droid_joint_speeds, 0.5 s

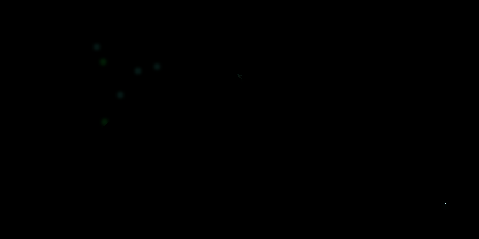R joints 39 49 8 62 -66 72 -23, 489 -684 1317, -49 -72 -50, -43 69 -58, 41. Torso joints 466. Camera 955 -999 1609, -77 50 -40, 52 85 5

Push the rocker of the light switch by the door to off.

[-0.02, -0.01, 0.01, 0.01, 0.00, 0.00, 0.02, 0.18, 0.000]
